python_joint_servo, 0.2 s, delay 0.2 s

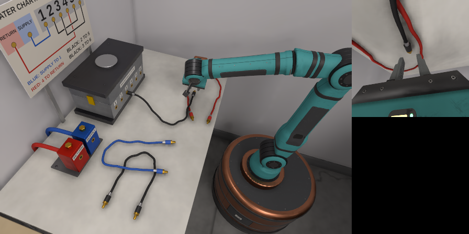R joints 18 -7 115 -31 76 102, 502 -267 55, -19 -47 -86, 93 -38 0, 33. Camera 741 577 821, -12 -64 -76, -99 11 6
arm.servo_j([0.323, -0.122, 2.007, -0.547, 1.332, 1.785])
arm.gripper.move(0.033)

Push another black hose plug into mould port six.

arm.servo_j([0.237, -0.092, 2.077, -0.776, 1.370, 1.962])
